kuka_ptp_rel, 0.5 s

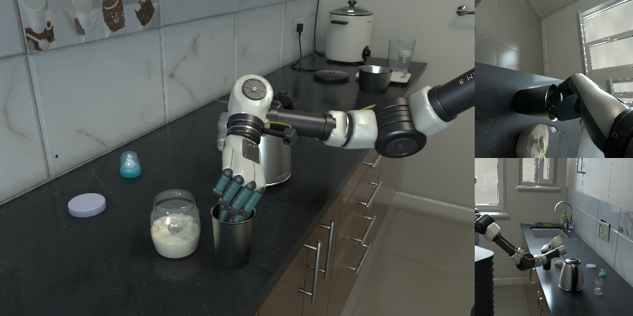R joints 26 37 71 -98 84 65, 527 -298 88, 51 10 -85, -8 99 7, 0, tips 15 37 125, 19 58 126, 7 45 62, -10 43 56, -22 41 51. Torso joints 380. Camera 685 302 488, -26 -87 -42, -96 28 1

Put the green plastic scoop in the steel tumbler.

PTP_REL {A1 0.50, A2 1.08, A3 2.18, A4 0.68, A5 0.96, A6 2.48}
GRIP(0.5)
